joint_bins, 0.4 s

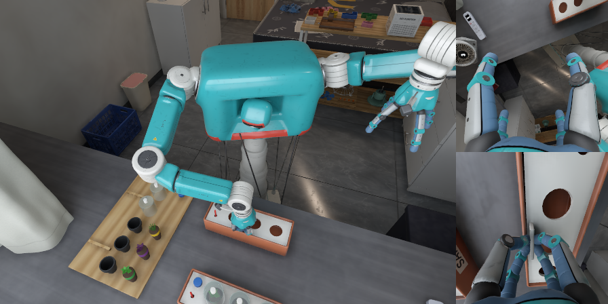R joints 67 33 -77 94 75 -79 -36, 422 -89 91, -4 6 -100, -34 94 7, 6, tips 0 -9 122, 10 0 122, 0 10 122, -10 0 123. L joints 101 75 -58 101 -62 115 -34, 388 302 501, 0 0 -100, 0 -100 0, 126, tips 0 73 123, 73 0 123, 0 -73 123, -73 0 123. Torso joints 482. Base. Camera 866 -138 967, -68 1 -73, 6 100 -4

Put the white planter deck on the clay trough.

127 128 129 128 130 128 127 37 128 116 130 141 128 131 128 142 132 114 128 131 128 128 128 128 128 128 128 255 128 128 128 128 128 128 128 128 128 128 128 128 128 128 128 128
